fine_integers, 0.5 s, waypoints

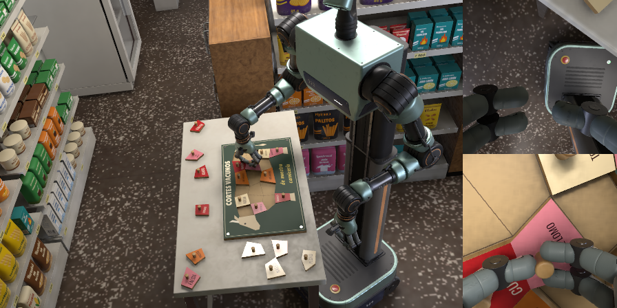R 277 -315 842, -8 6 -99, -53 84 9, 2, tips 0 -11 129, 12 8 131, -12 9 131. L 248 258 900, 0 0 -100, 0 -100 0, 18, tips 0 18 129, 12 -17 131, -12 -17 131. Base. Camera 965 987 2375, -30 -65 -70, -84 52 -12
27746,-31475,84249,8494,-29586,-1240,220,0,-1072,12895,1152,839,13074,-1152,879,13051,24829,25776,89951,-31377,29,-7,1785,0,1813,12948,1151,-1683,13054,-1151,-1682,13054,0,0,0

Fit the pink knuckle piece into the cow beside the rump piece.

27779,-31478,84051,8485,-29588,-1234,1351,0,-1575,12982,1152,1547,13078,-1151,1484,13043,24827,25784,89947,-31373,28,-5,1822,0,1795,12945,1151,-1709,13067,-1151,-1708,13068,1,1,-2
